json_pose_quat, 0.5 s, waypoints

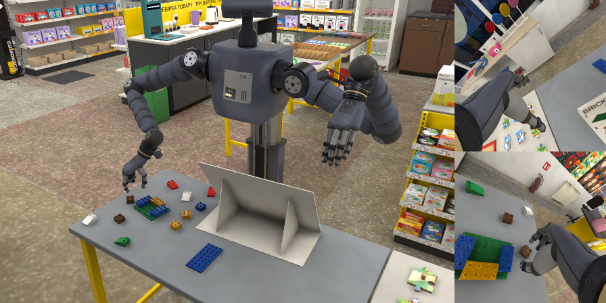R 407 -312 76, 0 -1 -100, 88 -48 0, 31, tips 15 15 124, 15 78 126, 7 44 74, -10 41 64, -22 38 59. L 381 476 443, 0 0 -100, -100 0 0, 96, tips 15 12 123, 21 -106 124, 4 -106 125, -13 -107 122, -28 -104 102. Base. Camera 1286 760 907, -73 -51 -45, -56 83 -2
{"right": {"position": [0.407, -0.312, 0.076], "rotation": [0.003, 0.861, 0.509, -0.003], "gripper": 0.031, "thumb": [0.015, 0.015, 0.124], "index": [0.015, 0.078, 0.126], "middle": [0.007, 0.044, 0.074], "ring": [-0.010, 0.041, 0.064], "little": [-0.022, 0.038, 0.059]}, "left": {"position": [0.381, 0.476, 0.443], "rotation": [0.000, 0.707, -0.707, 0.000], "gripper": 0.096, "thumb": [0.015, 0.012, 0.123], "index": [0.021, -0.106, 0.124], "middle": [0.004, -0.106, 0.125], "ring": [-0.013, -0.107, 0.122], "little": [-0.028, -0.104, 0.102]}, "base": [0.000, 0.000, 0.000]}

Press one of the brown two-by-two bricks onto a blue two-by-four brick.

{"right": {"position": [0.416, -0.343, 0.047], "rotation": [0.001, 0.911, 0.413, -0.002], "middle": [0.007, 0.044, 0.073], "ring": [-0.010, 0.041, 0.066], "little": [-0.021, 0.039, 0.059]}, "left": {"position": [0.381, 0.477, 0.443]}, "base": [0.000, 0.000, 0.001]}
